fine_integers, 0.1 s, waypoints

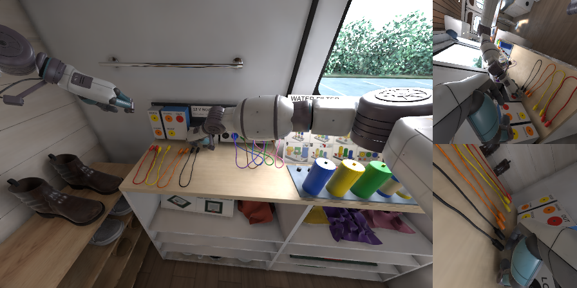R 879 79 5, 46 -15 -87, 30 95 -1, 13, tips 24 34 133, 26 82 135, 8 55 93. L 756 335 252, 64 -5 -77, 9 100 0, 14, tips 25 -34 134, 26 -82 135, 9 -55 93. Base. Head 0 35. Camera 263 0 455, 81 0 -58, 0 -100 0
87890,7935,452,3925,26059,-1169,1348,2390,3441,13299,2577,8196,13522,846,5464,9282,75636,33492,25162,1063,24428,-350,1391,2452,-3424,13370,2572,-8239,13525,896,-5473,9268,0,0,0,-17,6194

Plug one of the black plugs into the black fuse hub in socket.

85457,8618,349,3807,26070,-1137,1446,2452,3355,13299,2561,8224,13457,844,5463,9271,75627,33405,25177,997,24459,-507,1422,2458,-3431,13370,2581,-8285,13538,897,-5474,9279,7,-14,-8,55,6228
